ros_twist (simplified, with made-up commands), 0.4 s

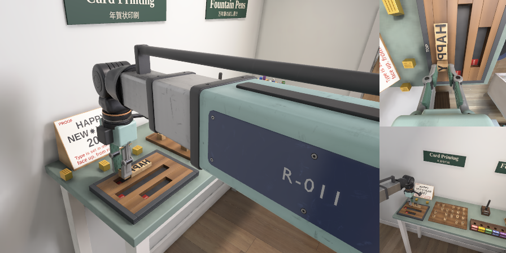R 384 -533 48, 0 0 -100, -71 71 0, 23. Base. Camera 294 6 434, -12 -89 -44, -99 11 5

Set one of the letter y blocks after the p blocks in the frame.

twist: {linear: {x: -0.006, y: -0.005, z: -0.025}, angular: {x: 0.00, y: 0.00, z: 0.00}}
gripper: {position: 0.000}
cmd_vel: {linear: {x: 0.000, y: 0.000}, angular: {z: 0.000}}
